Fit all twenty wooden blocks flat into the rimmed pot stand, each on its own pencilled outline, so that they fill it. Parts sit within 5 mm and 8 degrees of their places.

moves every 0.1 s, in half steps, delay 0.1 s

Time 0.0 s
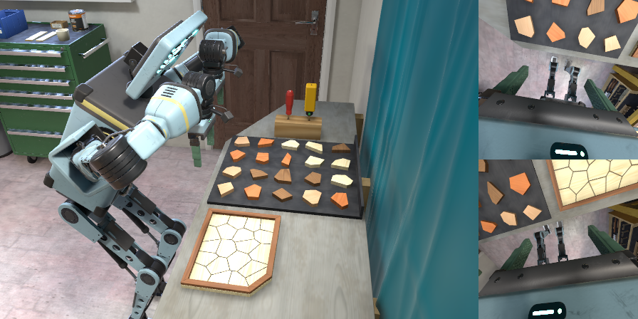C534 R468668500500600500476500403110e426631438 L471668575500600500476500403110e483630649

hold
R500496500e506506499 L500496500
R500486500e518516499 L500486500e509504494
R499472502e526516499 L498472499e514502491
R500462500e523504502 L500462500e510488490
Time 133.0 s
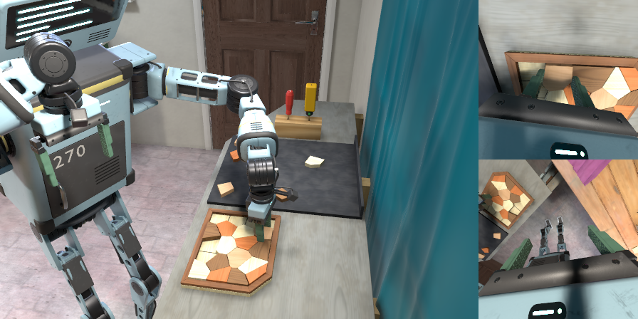C534 R420614406500600500436500423110e357593377 L510715468504600498466500406055e495638541

hold
hold
L502490501
L502470501
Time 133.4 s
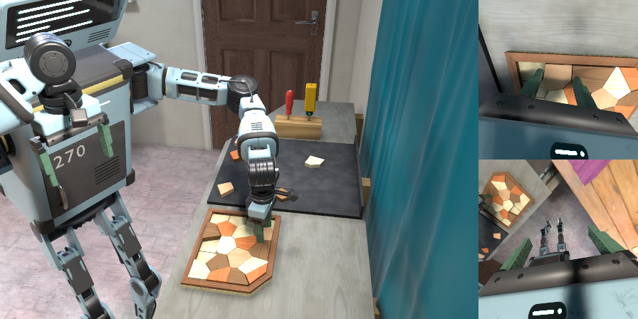C534 R420615406500600500436500423110e357593377 L510715468503600499465500406059e495638541

L502458507500502500500
L506460519500506500500
L515472543500514500495e504478542
L525488571502524501500e501482563
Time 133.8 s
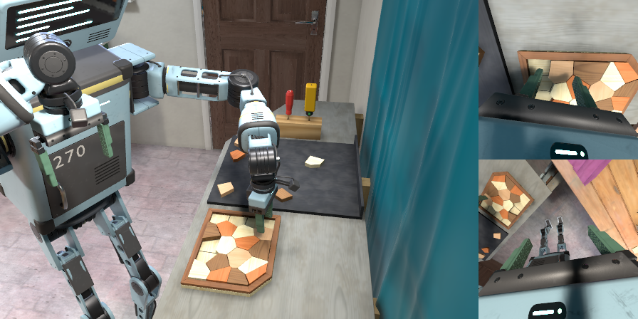C534 R420614406500600500436500423110e357593377 L511706471504600498462500407059e496635544

L534500592502530504500e496492579
L538506604502532504500e492498586
L538514607500532503500e486500587
L535522608500532503500e482502579
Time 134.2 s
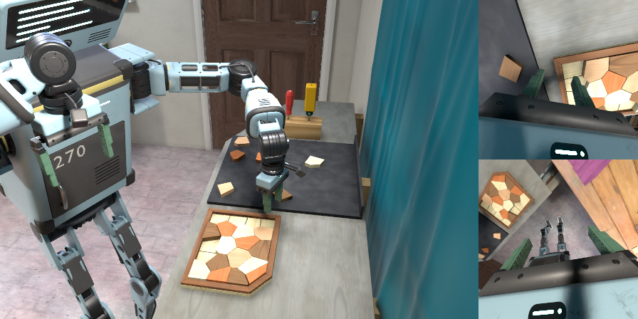C534 R420615406500600500436500423110e357593377 L518706492502600498442500418054e495632561

L534524599502530501500
L530522584502526501500
L521516560502518501500
L512508534502510501500
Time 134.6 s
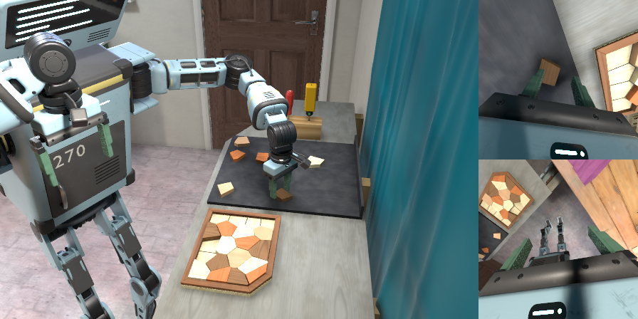C534 R420614406500600500436500423110e357593377 L525712514500600498425499433054e490633578

L505504514
L502502504500502500500
hold
hold
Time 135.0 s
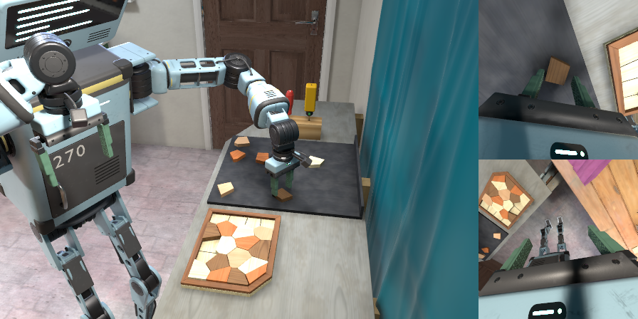C534 R420614406500600500436500423110e357592377 L526712515499600499424499435054e490633579

L502510501501500498500
L504520501502502497500
L504522501
L503516500
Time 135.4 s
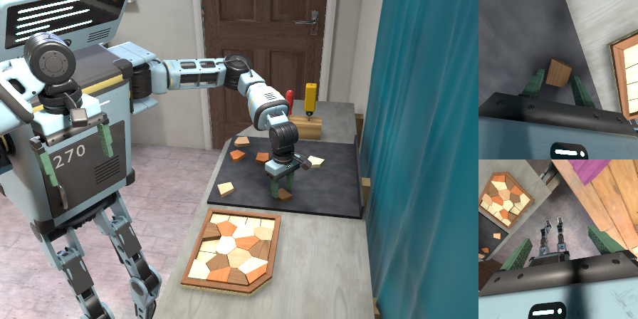C534 R420614406500600500436500423110e357592377 L527715516501600500423500436054e490634578

L500510500
hold
hold
L500500500500500500482
hold
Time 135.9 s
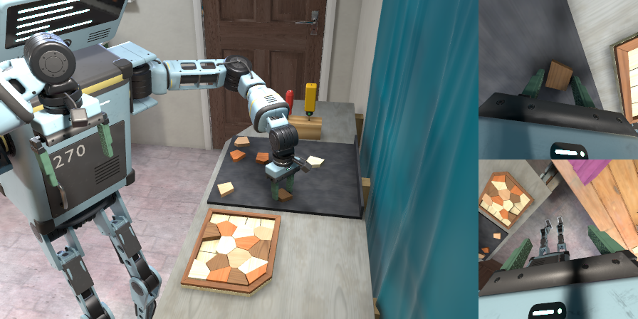C534 R420614406500600500436500423110e357592377 L527717516501600500423500436054e490635577

hold
hold
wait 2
L500476500
L500454497
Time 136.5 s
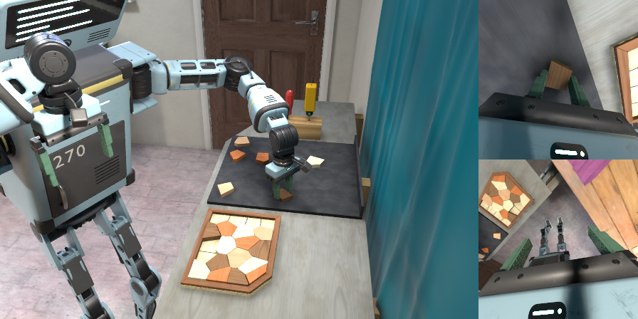C534 R420614406500600500436500423110e357592377 L527717516501600500423500436042e490635577

L495448486500510500500
L488458472502522501500
L478476442502540501500e514488463
L469492418502556501500e521494441
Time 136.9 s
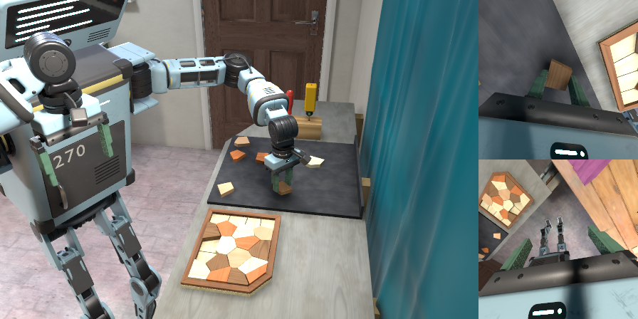C534 R420614406500600500436500423110e357592377 L526707513501600500418500442042e490632577

L462500403503564500500e522500427
L460500399502566501500e518504419
L465500410500558500500e513504425
L470506426500546500500
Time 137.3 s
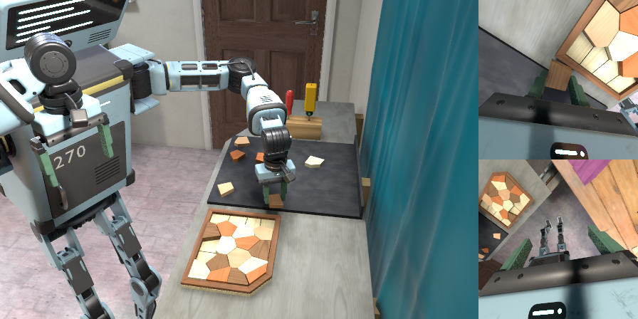C534 R420614406500600500436500423110e357593377 L518706493500600501401500485042e495632562

L480514456500528500500
L491514478500514500500
L498516493
L500514497
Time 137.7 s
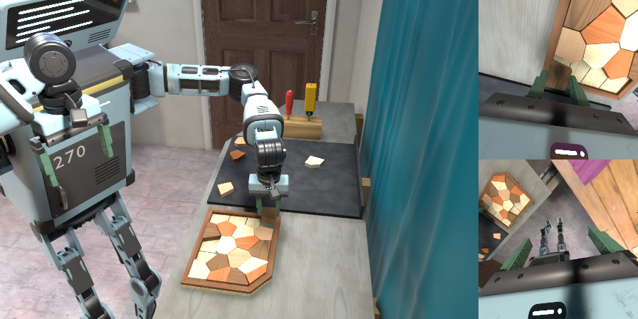C534 R420614406500600500436500423110e357593377 L514708481500600501400500510042e496633552

L500508500
L500504500
hold
hold
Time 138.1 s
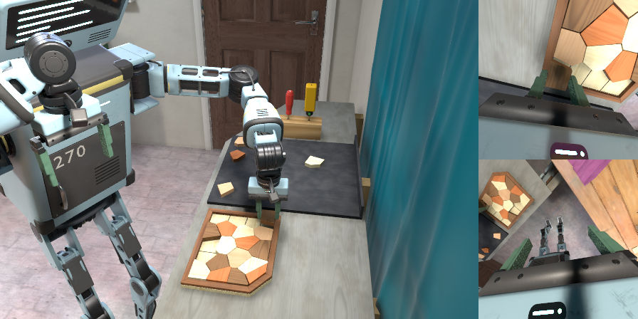C534 R420614406500600500436500423110e357593377 L514710481500600501400500510042e496634552

hold
L499506502499502502500
L498514503497502500500
L499516502
L500512500
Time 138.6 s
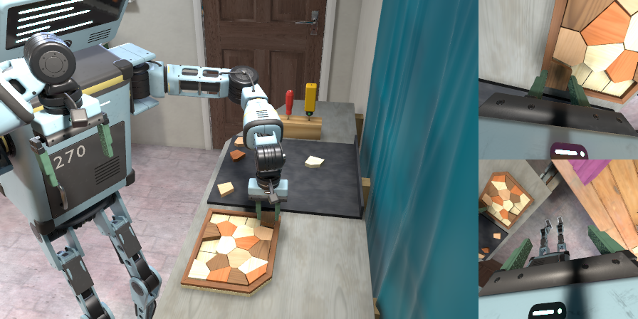C534 R420614406500600500436500423110e357593377 L513712482500600500401500511042e496635552

L498508499
L497506498
L497508498
L498514499
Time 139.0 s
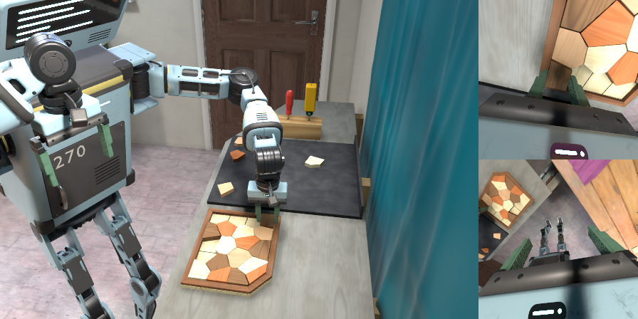C534 R420614406500600500436500423110e357593377 L513714481500600500401500511042e496636552

L502514501
L503508502
hold
L502502501
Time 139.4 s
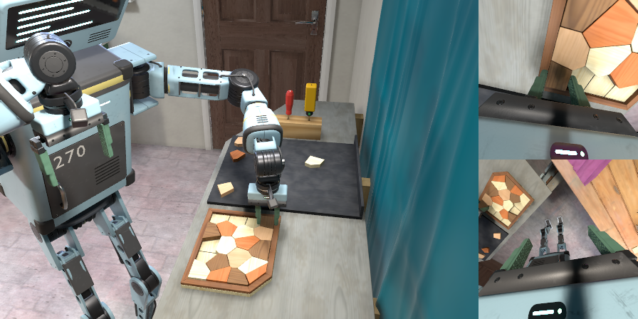C534 R420614406500600500436500423110e357593377 L513716481500600500401500511042e496637551

hold
hold
L500502500500500500510
L500502500500500500506
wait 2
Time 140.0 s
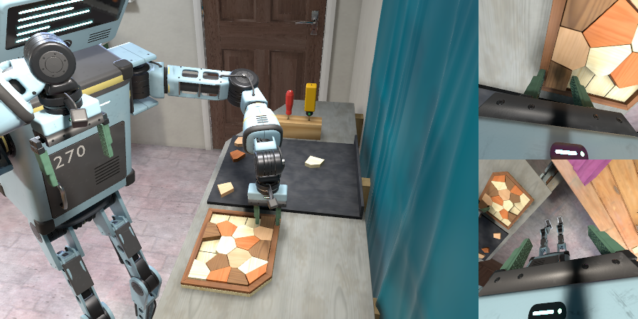C534 R420614406500600500436500423110e357593377 L513716481500600499401500511048e496637552

L500490500
L500470500
L501456508
L501458523e499474524
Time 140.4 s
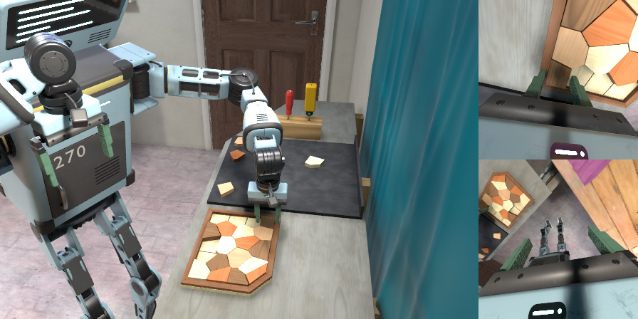C534 R420614406500600500436500423110e357593377 L513713481500600499401500511048e496636552

L500470547502502501512
L500486577
L501498600500502500500
L502500613500504500500
